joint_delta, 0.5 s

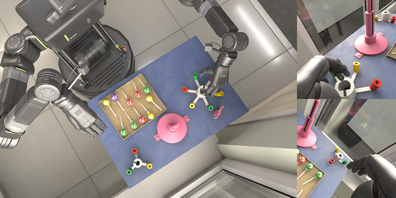R joints 118 45 -57 116 -98 111 -115, 471 -182 1029, 0 0 -100, 100 0 0, 96, tips 15 -12 123, 21 106 124, 4 106 125, -13 107 122, -28 104 102. L joints 95 44 -60 67 105 -78 -9, 638 234 875, -25 -32 -91, -80 60 0, 61, tips 15 -9 124, 24 -85 125, 6 -85 125, -10 -40 66, -21 -39 60. Torso joints 127. Camera 667 -87 1899, -13 10 -99, 67 74 -1

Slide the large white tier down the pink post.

R500501500501501500501500 L523447490406503479440501t500500500i500501500m500499500r500499500l500500500
